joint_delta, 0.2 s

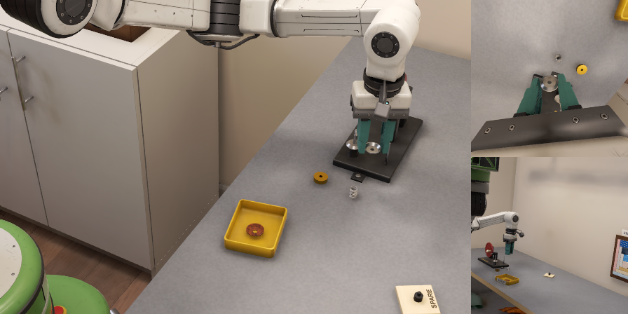R joints 107 -62 -108 83 -60 -102 -115, 785 269 113, 0 0 -100, -92 -39 0, 31. Torso joints 465. Base. Camera 945 -782 914, -29 72 -63, 92 39 1

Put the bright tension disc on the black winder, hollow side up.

R447495505495496504554498
